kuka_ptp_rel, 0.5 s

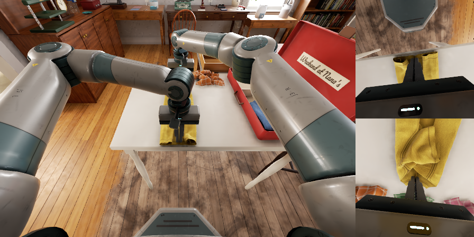R joints 97 0 -109 42 -71 82 -140, 779 -15 14, 0 0 -100, 0 100 0, 3. L joints 94 16 -94 122 92 -86 105, 436 -5 15, 0 0 -100, 0 100 0, 2. Torso joints 533. Base. Head 0 48. Camera 134 0 476, 67 0 -75, 0 -100 0

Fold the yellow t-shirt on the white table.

R: PTP_REL {A1 0.03, A2 -0.27, A3 0.02, A4 -0.49, A5 0.05, A6 0.29, A7 -0.15}
R: GRIP(0.1)
L: GRIP(6.0)
